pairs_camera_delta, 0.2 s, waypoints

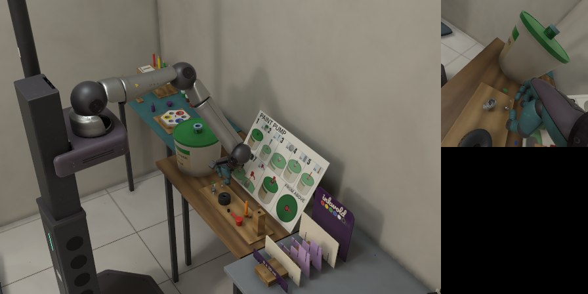R 11 134 2235, -1 80 59, -42 -54 73, 12, tips 17 28 107, 18 66 108, 6 44 74, -10 40 66, -21 39 60. Base. Camera 1439, 0 -82 -58

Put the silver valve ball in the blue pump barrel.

position x=+0 y=+5 z=+3 rotation rx=+0.1 ry=+0.5 rz=-0.7 grip=-1 thumb thumb_x=+0 thumb_y=+0 thumb_z=+0 index index_x=-1 index_y=+0 index_z=+0 middle middle_x=+0 middle_y=+0 middle_z=+0 ring ring_x=+0 ring_y=-1 ring_z=+0 little little_x=+1 little_y=+1 little_z=-1 | base forward=+0 left=+0 turn_left=+0.0
